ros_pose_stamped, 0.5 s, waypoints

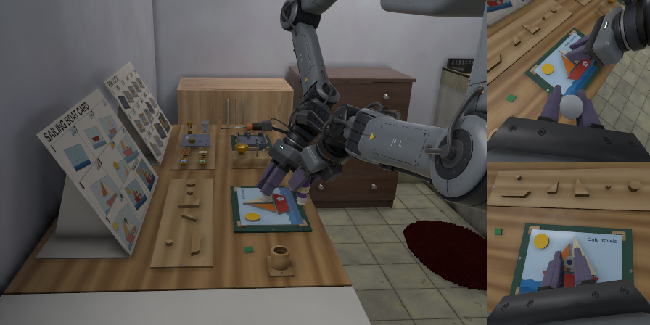R 296 -201 57, 55 15 -82, 26 -97 0, 21. L 230 -82 122, 31 -55 -78, -87 -50 1, 29. Base. Camera 423 813 508, -7 -93 -35, -100 6 2
right_pose: {position: {x: 0.2956, y: -0.2006, z: 0.0567}, orientation: {x: -0.946, y: -0.125, z: -0.295, w: 0.040}}
right_gripper: {position: 0.0209}
left_pose: {position: {x: 0.2303, y: -0.0822, z: 0.1216}, orientation: {x: 0.816, y: -0.471, z: 0.288, w: 0.170}}
left_gripper: {position: 0.0287}
base: {forward: 0.0000, left: 0.0000, turn_left: 0.000}

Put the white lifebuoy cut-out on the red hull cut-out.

right_pose: {position: {x: 0.2561, y: -0.2201, z: 0.0432}, orientation: {x: -0.946, y: -0.126, z: -0.298, w: 0.040}}
right_gripper: {position: 0.0185}
left_pose: {position: {x: 0.2303, y: -0.0820, z: 0.1212}, orientation: {x: 0.817, y: -0.469, z: 0.290, w: 0.167}}
left_gripper: {position: 0.0155}
base: {forward: -0.0001, left: -0.0001, turn_left: 0.000}
